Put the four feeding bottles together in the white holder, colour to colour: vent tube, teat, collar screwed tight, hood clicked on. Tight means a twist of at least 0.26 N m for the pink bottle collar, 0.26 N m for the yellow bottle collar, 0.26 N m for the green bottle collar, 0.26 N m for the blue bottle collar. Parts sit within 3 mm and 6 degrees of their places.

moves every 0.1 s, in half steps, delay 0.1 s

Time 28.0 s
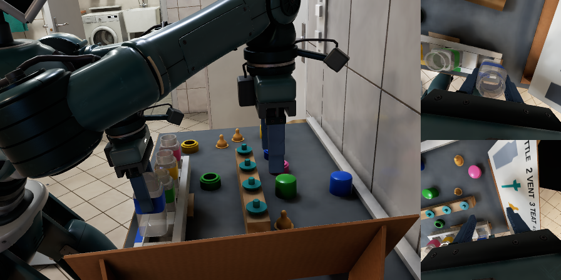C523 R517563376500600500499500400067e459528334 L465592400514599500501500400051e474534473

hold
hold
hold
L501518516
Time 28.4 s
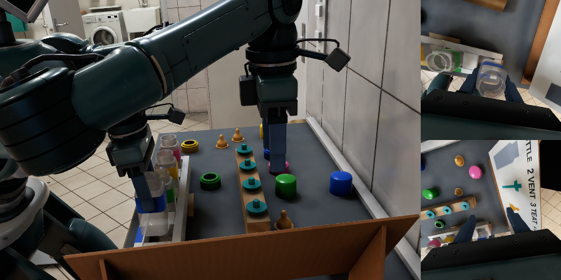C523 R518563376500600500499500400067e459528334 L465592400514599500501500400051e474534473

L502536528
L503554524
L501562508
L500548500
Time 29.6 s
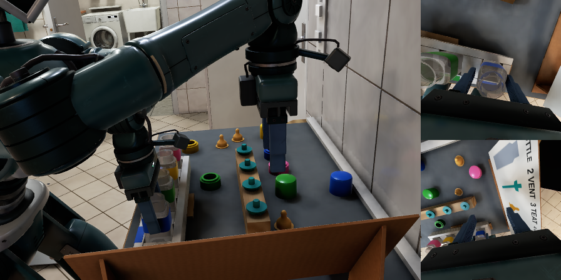C523 R518563376500600500499500400067e459528334 L465606404514599500501500400067e476541476

hold
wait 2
L500474500
L500444500500500503500
L497414500
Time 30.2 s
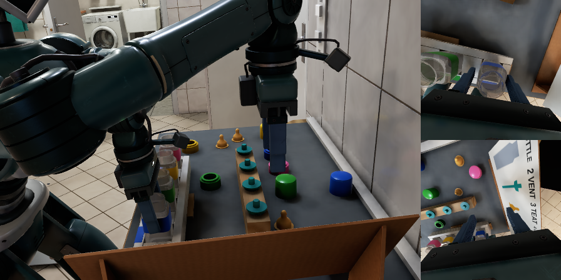C523 R518563376500600500499500400067e459528334 L465604404514599500501500400067e476540477

L501402506499502504500e495448511
L512412528499502504500e502458536
R500502503 L527436556499502504500e509474560
R499510522 L540468582e513492585
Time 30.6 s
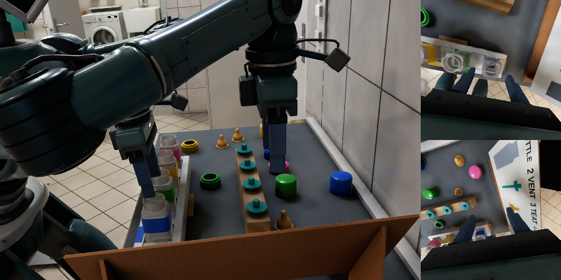C523 R518563376500600500499500400067e459528334 L467584408511599499500500400067e476530484

R497520542 L547488597502500504500e512502601
R495532563 L550500603501500506500e507514605
R495540577500502500465 L550504603501502506500e498512606
R495546584 L550508603
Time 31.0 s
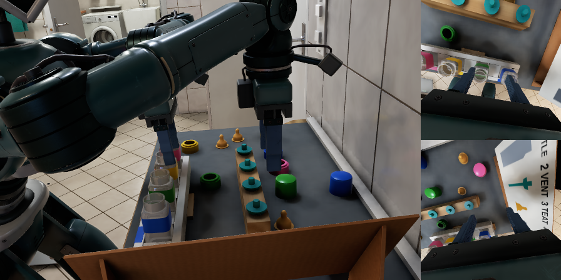C523 R517567384500600500499500400067e462528337 L475581426508600499499499400067e478531501

R495546587 L551508602502502504500
R496546585500502500500 L551508602
R495546584 L551510602500500503500
R495546584 L550512603501500506500
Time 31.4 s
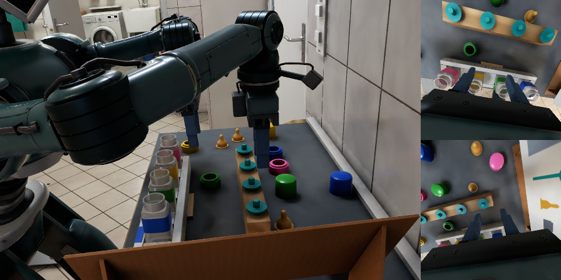C523 R516578404500600499497499400033e470532348 L487583451505600500498500400067e473536527

R495546584503502500500 L550512603
R494548581 L551514602500502503500
R495550577 L549518598500502503500e464514562
R497548564 L540520582502500504500e469510547
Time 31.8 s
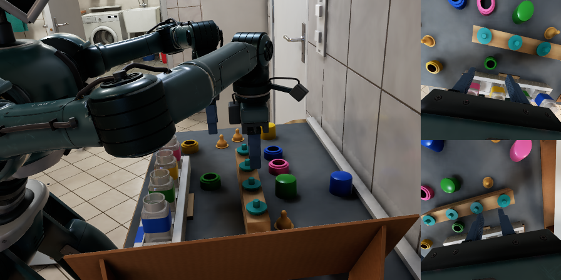C523 R514587420500600500496500400032e475535357 L495585470502600499497499400067e467539540

R497540547 L531522561e479510529
R498524523500502500500 L517514531e487508518
L505504511
R500500500
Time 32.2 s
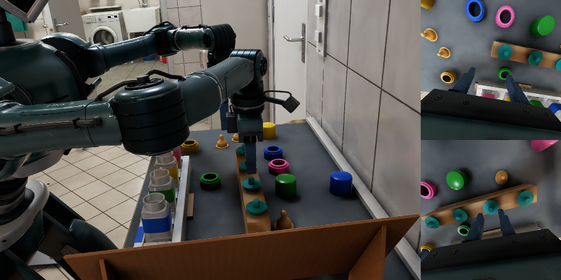C523 R514595430500600500495500400032e478539365 L502589484500600500497500400067e462541547

L500500500500500500500
hold
R500504500
R500528500
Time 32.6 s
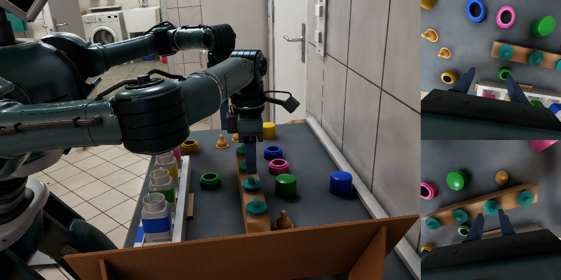C523 R514595430500600500495500400032e478539365 L502589484500600500497500400067e462541547

R500552497
R500546497
R500522500500500500479
R500506500
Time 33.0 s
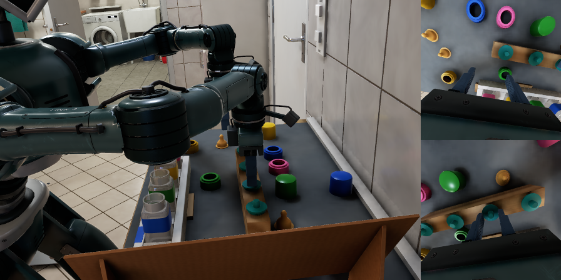C523 R514603430500600500495500400030e478543365 L502589484500600500497500400067e462541547

R500502500
R500502500
hold
hold
R500476500 L512502489
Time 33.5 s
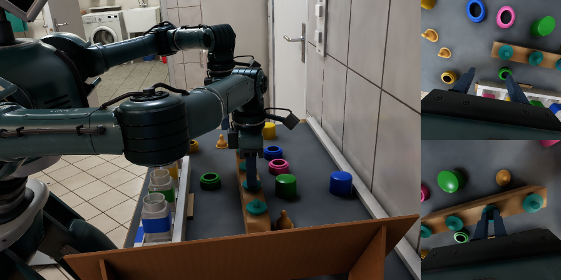C523 R513603430500600500495500400013e478543365 L502589484500600500497500400067e462541547

R500448500 L527506480
R500416500501502498500 L539514469
R496400499500504500500e491442499 L544520465500500500465
R471400499500504500500e489444492 L536526469
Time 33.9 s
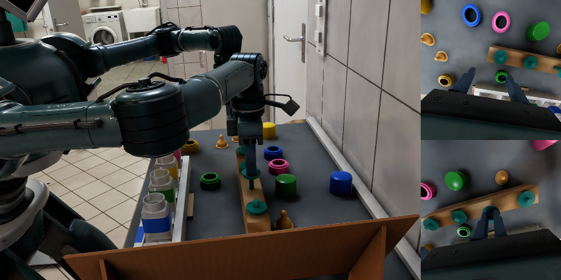C523 R513591430500600500494500400013e477535364 L508591479500600500497500400067e467543540

R444414500500504500500e485454482 L525526481
R418436499500504500500 L511516491
R403452498499504502500 L502506497
R394466498499504502500
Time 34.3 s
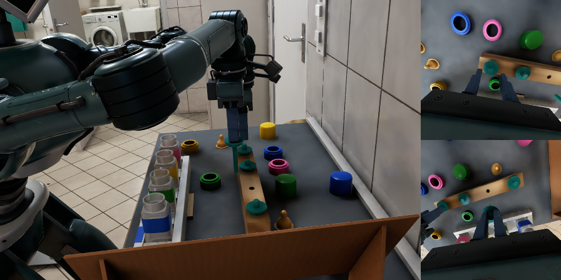C523 R500574430500600500491500400013e474527359 L513596475500600500497500400032e469544537

R391474499499504502500
R389482498502504501500e483476479
R392488497502504501500
R408500499500504503500
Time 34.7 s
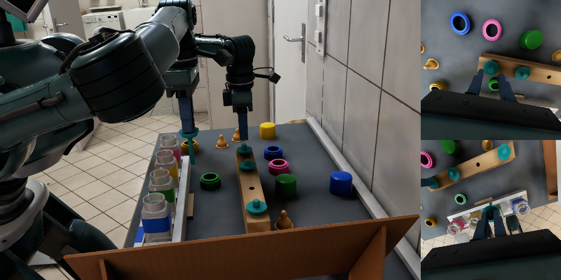C523 R480569429501600500489500401013e471523355 L513596475500600500497500400032e469544537

R431510501
R463510501499502502500
hold
hold
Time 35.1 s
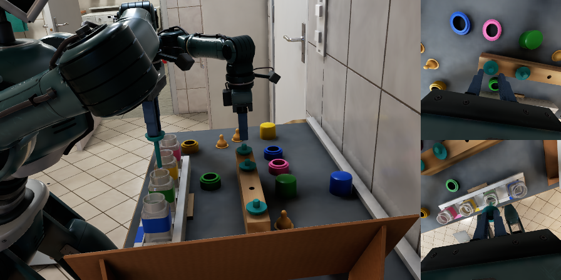C523 R465570429500600500487500401013e470521354 L513596475500600500497500400032e469544537

R500500500
R500504500 L500506500
R499524502 L500530500
R499548502 L500552500
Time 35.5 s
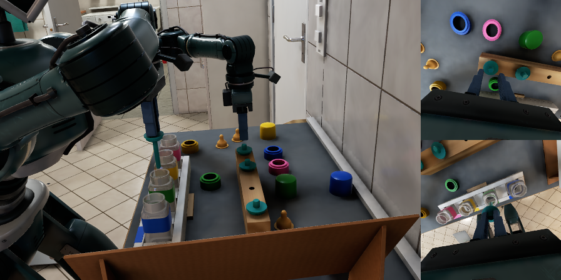C523 R465570429500600500487500401013e470521354 L513596475500600500497500400032e469544537

R499562502 L502544501
R500562500e508528499 L500522500
R500560500e507524497
R500558500e507526500 L500502500
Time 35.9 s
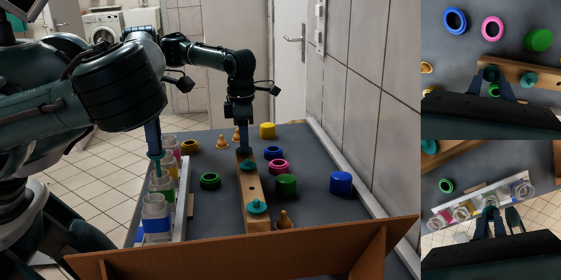C523 R465582429500600500487500401013e472527355 L513604476500600500497500400032e469548537

R500546500e506520499
R500530500e504516498
R500512500e502510497
Re501504498
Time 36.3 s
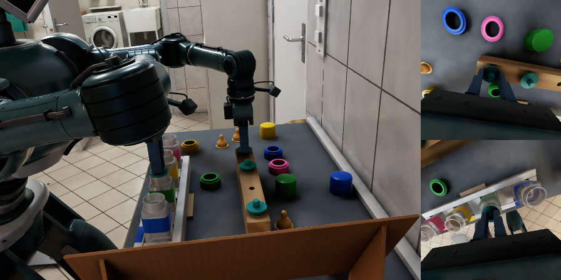C523 R465592429500600500487500401013e473531355 L513604476500600500497500400032e469548537

hold
hold
R500502500500500500517 L500502500500500500479
hold
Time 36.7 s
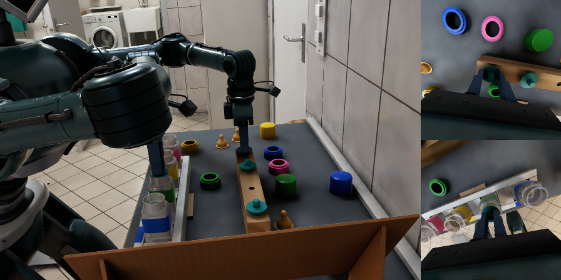C523 R465592429500600500487500401015e473532355 L513604476500600500497500400032e469548537

hold
hold
L500500500500500500497
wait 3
R500478500e500502500 L500474500e501482498
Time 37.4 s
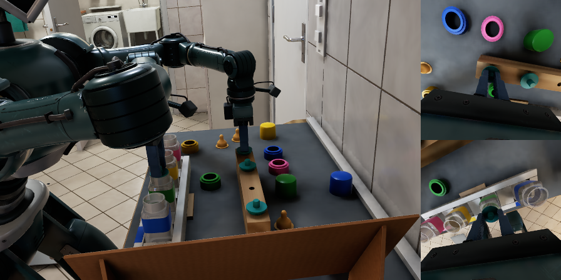C523 R465592429500600500487500401030e473532355 L513604476500600500497500400013e469548537

R505458496e491478491 L500446500e503468500
R523452474e480474469 L500416500500498500500e501458498
R545458453500502500500e471482450 L493400500
R558476438 L473400500500498500500
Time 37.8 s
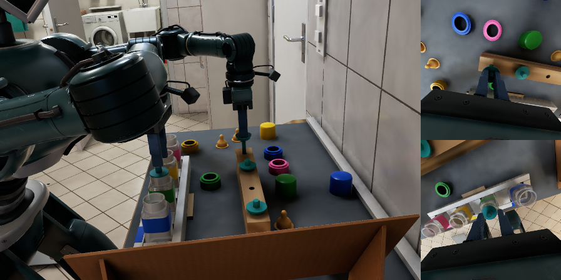C523 R468584426500600500486500401030e471529352 L513591476500600500498500400013e469543537

R563492434500502500500 L443414504500498500500
R563504434 L418436509500496500500
R563512434 L403454510
R563518434 L394468508502498501500e470478535
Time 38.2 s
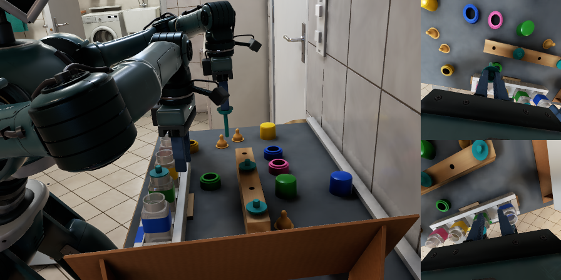C523 R483583410499600500485500401030e464532338 L497574477501600500500500400013e464534543

R562524436500502500500 L391474509500496503500
R548528448 L388482509
R535528464 L390490511
R518518481 L407500508500498500500
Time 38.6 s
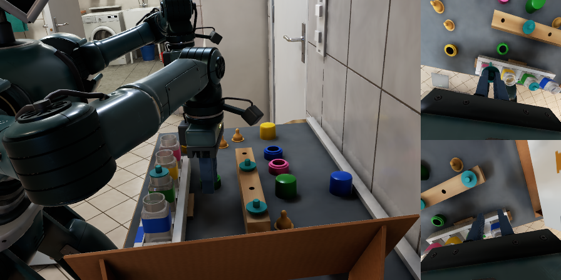C523 R493588400499600501484500401030e461536333 L476570478500600500501500400013e459532548

L431510505
L462510502500498503500
hold
hold
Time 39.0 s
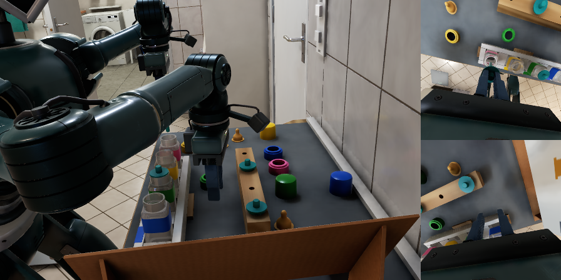C523 R495589398499600500484500401030e460537332 L464570479501600500503500400013e455531552

hold
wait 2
R502498501
hold
hold
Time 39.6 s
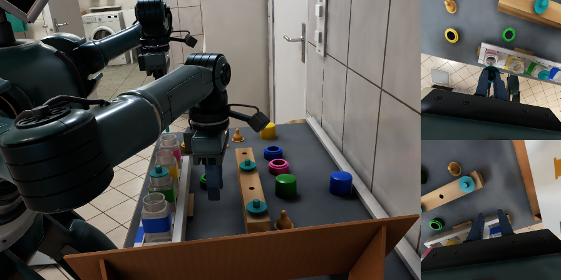C523 R495589399499600500484500401030e460537332 L464571479500600500503500400013e455531552

R499500502
hold
L499504502
L500526500
L500548500
L500560500
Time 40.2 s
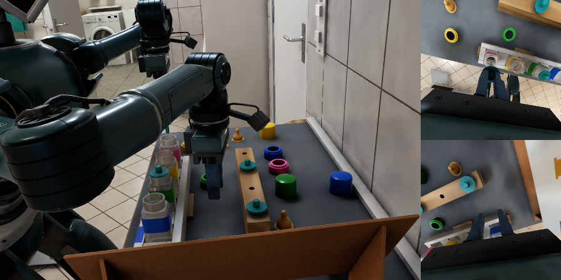C523 R495589399499600500484500401030e460537332 L464573479500600500503500400013e455532552

L500562500
L500562500e499522504
L500558500
L500544500
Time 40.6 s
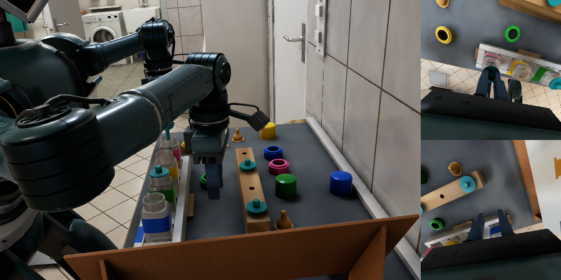C523 R495589399499600500484500401030e460537332 L464587479500600500503500400013e456539553

L500530500
L500514500
hold
hold
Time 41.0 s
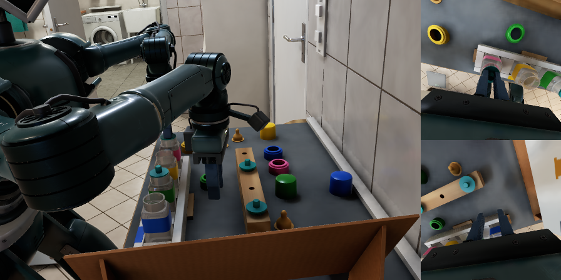C523 R495589399499600500484500401030e460537332 L464593479500600500503500400013e456541553

L500502500500500500517
hold
hold
hold
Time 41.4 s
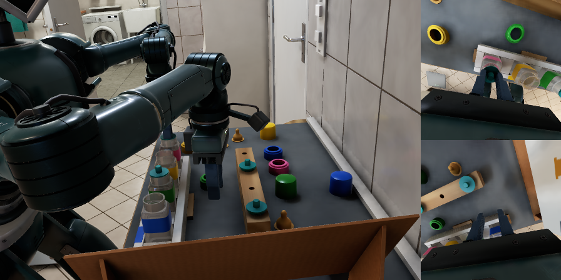C523 R495589399499600500484500401030e460537332 L464593479500600500503500400027e456541553

hold
hold
L500480500
L508460496500498500500
L535456481500496500500
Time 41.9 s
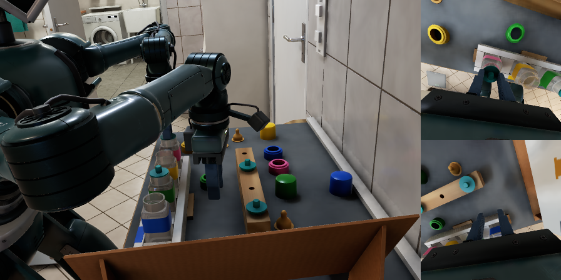C523 R495589399499600500484500401030e460537332 L464591479500600500503500400030e456541553

L563466466500496500503
L580484456500496500500
L584498454500496500500
L584508454500496500500
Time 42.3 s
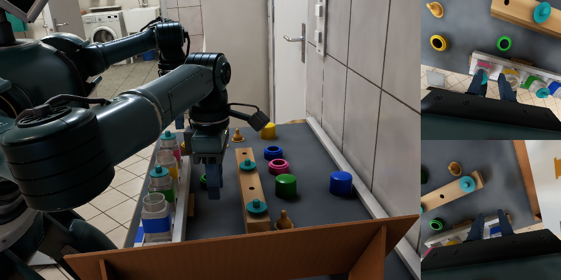C523 R495589399499600500484500401030e460537332 L478584472500600500506500400033e464538543

L584514454498494499500
L584520454e532504444
L584524454500496497500e531502439
L583528455501496498500
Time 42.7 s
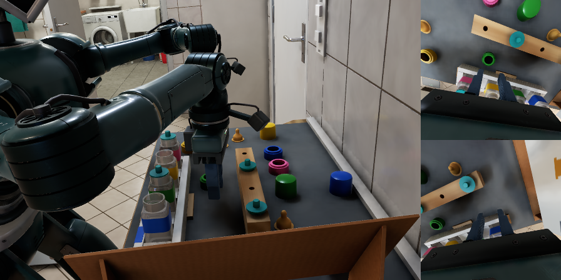C523 R495589399499600500484500401030e460537332 L493587463499600500509500400033e470539534

L579530458500494500500
L564534464
L547532475
L525520486500498497500
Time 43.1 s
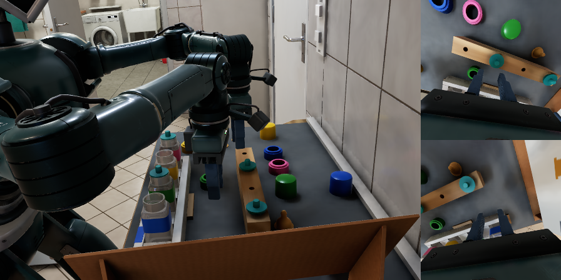C523 R495589399499600500484500401030e460537332 L511594454499600500512500401033e476542519

hold
hold
hold
L502530501
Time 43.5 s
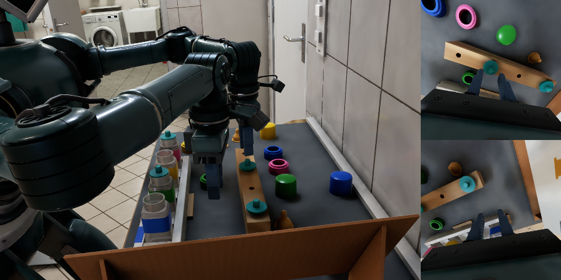C523 R495589399499600500484500401030e460537332 L513596453500600500513500401033e476543519

L502554501
L499548502
L500522500500500500478
L500508500
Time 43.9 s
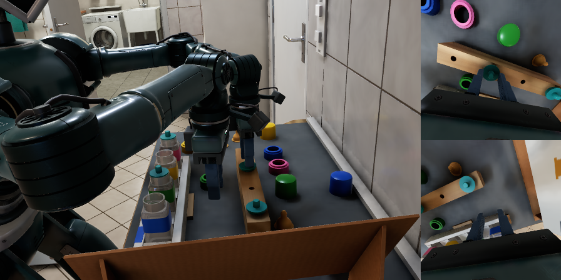C523 R495589399499600500484500401030e460537332 L513603453500600500513500401033e477547519

hold
hold
L500500500
hold
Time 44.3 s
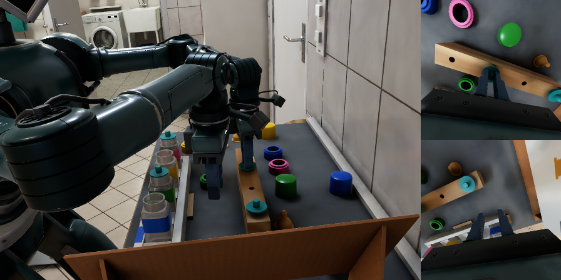C523 R495589399499600500484500401030e460537332 L513604453500600500513500401013e477547519

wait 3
R520502509 L500474500
R542504520 L500446500e498468503
R566510532 L500416500500498500500e497454500
R577516537500500497503 L494400501500496500500e497448498
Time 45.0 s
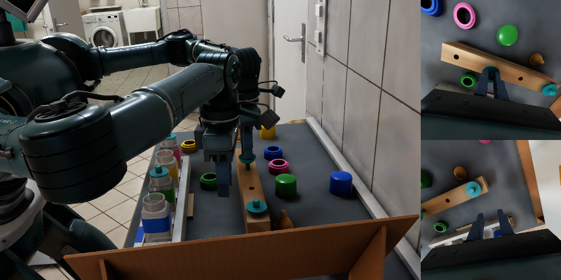C523 R501590402499600500484500401030e463537335 L513597453500600500513500401013e476544519

R569524531 L471402499500496500500
R548528522 L443416501500496500500
R525520510 L417436503500496500500
R509508504 L402452504500496500500
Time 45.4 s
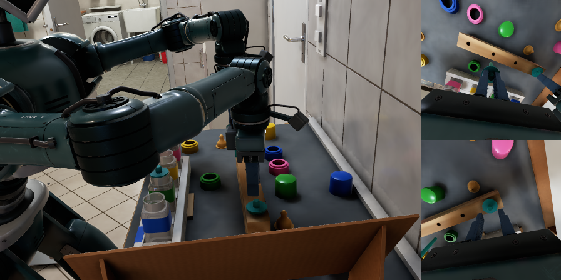C523 R513595408500600500484500401033e470539346 L505577453501600500516500401013e475534521

L393466506500496500500e484474530
L392474505499496502500
L390482503500496503500
L390490503500496503500
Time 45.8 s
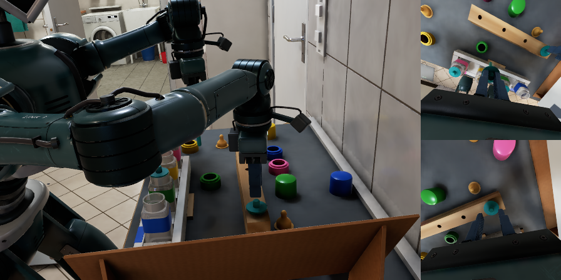C523 R514595408500600500484500401033e471539347 L480570454501600500520500402013e471528528

L406500502
L430510502499496502500
L463510501
L487504501
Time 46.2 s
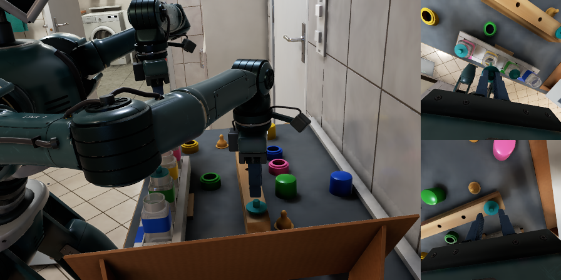C523 R514595408500600500484500401033e471539347 L465570454501600500522500402013e470527528

hold
hold
R498528499 L500526500
R498552499 L500552500
R498546499 L500564500
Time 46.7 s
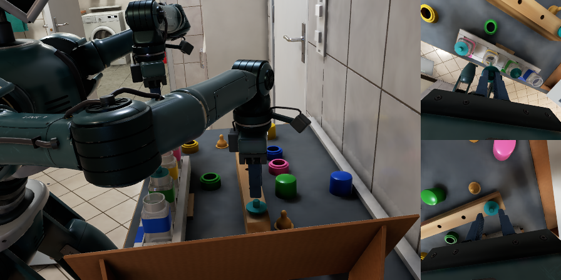C523 R514597408501600500484500401033e471540346 L464572454500600499522499402013e470528529

R500522500 L500560500
R500508500 L500560500e504524498
L500560500
L500546500
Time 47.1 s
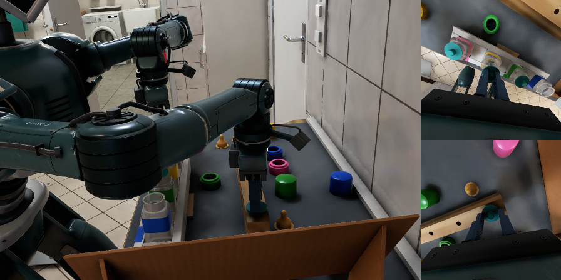C523 R514603408500600500484500401033e471543346 L464587454500600500522500402013e472536529

L500530500
hold
L500504500
hold
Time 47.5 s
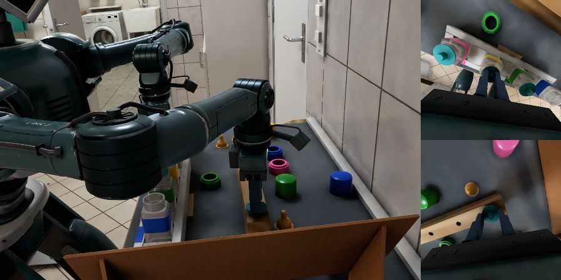C523 R514603408500600500484500401033e471543346 L464593454500600500522500402013e472538529

hold
R500500500500500500478 L500502500500500500517
R500502500
Re500494500
hold
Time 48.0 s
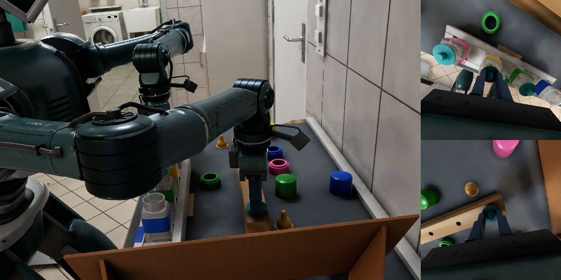C523 R514603408500600500484500401021e471543346 L464593454500600499522499402027e472538529

hold
hold
hold
hold
R500474500500502500500 L499476502
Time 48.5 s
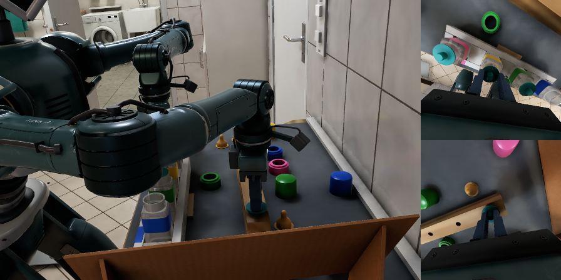C523 R513604408500600500484500401013e471543346 L464593454500600499522499402030e472538529

R500446500 L503454507
R500416500500502500500 L515454530500502500500
R496400499 L531472561500502500506
R473400500500502500500 L542498583
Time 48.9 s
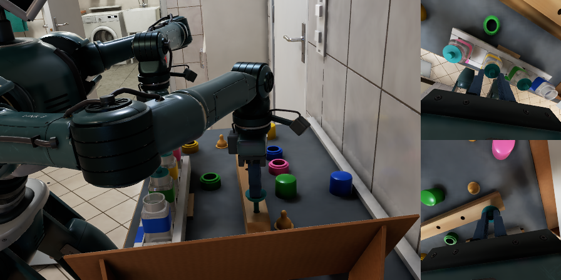C523 R513594408500600500483500401013e470538346 L465586457500600500521500402030e470534532

R443414497499504502500 L545518593
R417436493e470464469 L547528594
R403454493500502500500e465470463 L547530594
R393468493500502500500 L547532594503502500500
